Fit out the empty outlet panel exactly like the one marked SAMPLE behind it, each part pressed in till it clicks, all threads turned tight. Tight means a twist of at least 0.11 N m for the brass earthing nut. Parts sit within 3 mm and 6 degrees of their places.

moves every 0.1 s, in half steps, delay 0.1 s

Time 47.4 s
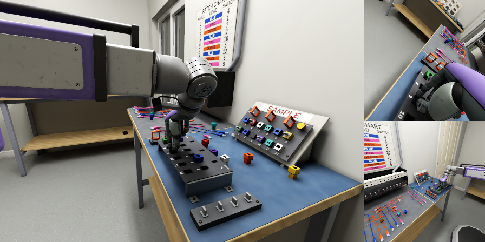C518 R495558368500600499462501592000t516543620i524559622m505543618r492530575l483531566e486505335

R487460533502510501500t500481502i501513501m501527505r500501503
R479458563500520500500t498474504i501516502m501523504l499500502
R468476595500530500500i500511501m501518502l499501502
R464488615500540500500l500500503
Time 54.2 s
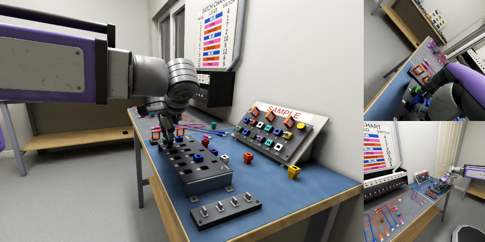C518 R491553376510597523461483591014t515534621i524563623m507562622r492528564l483531557e477506331

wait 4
R498500499
hold
hold
hold
R501504498501498503500
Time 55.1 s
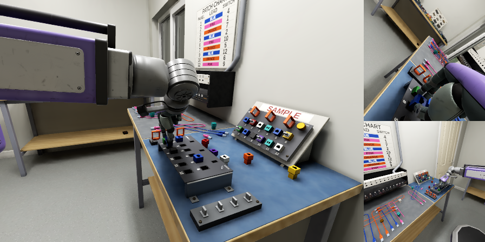C518 R490553376510597522461483591014t515533621i524563623m507562622r492528564l483531557e477506331

R503510497502498505500
R500510496502498505500
R496504494t501515495r500501498
R495500491
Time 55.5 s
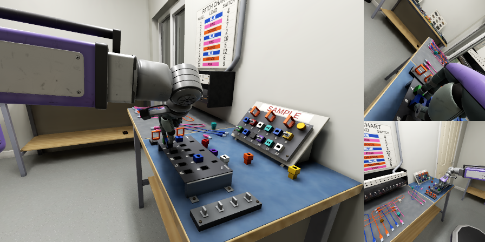C518 R490555376507597524461481590014t515533621i524563623m507562622r492528564l483531557e478508331

R499500493497500501500
R503502499487500506500
R505504509477500510500
R507506514469500513500
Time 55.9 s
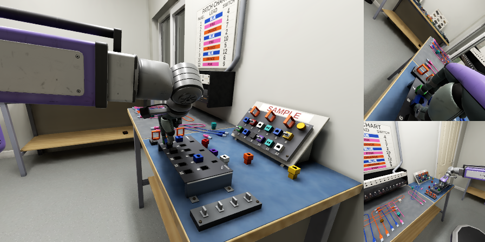C518 R490555376503599516461486591014t515533622i524562623m507562622r492529564l483531557e480507334

R508506516469500513500
R506502511479500509500
hold
hold
